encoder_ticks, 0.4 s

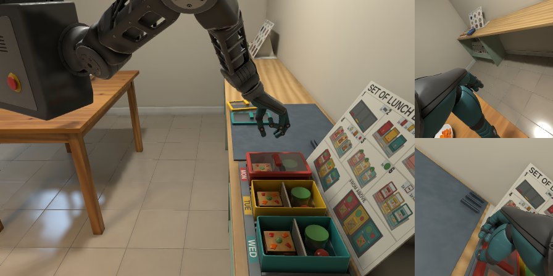R joints 24 124 -57 130 51 -50 107, 325 -583 107, -1 0 -100, 48 -88 -1, 23, tips 15 28 124, 24 66 125, 7 67 125, -10 40 65. L joints 63 112 -54 141 82 -58 39, 380 382 238, 0 0 -100, -100 0 0, 96, tips 15 12 123, 21 -106 124, 4 -106 125, -13 -107 122. Torso joints 319. Base. Camera -469 -824 495, 77 45 -44, 49 -87 -3
2315,3460,1404,3526,2630,1478,3261,23,15,28,124,24,66,125,7,67,125,-10,40,65,2764,3317,1430,3651,2979,1383,2490,96,15,12,123,21,-106,124,4,-106,125,-13,-107,122,319,0,0,2048

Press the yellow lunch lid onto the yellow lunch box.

2255,3224,1625,3455,2631,1247,3199,24,15,28,124,24,67,125,7,67,125,-10,40,65,2764,3318,1430,3651,2980,1384,2489,96,15,12,123,21,-106,124,4,-106,125,-13,-107,122,319,0,0,2048
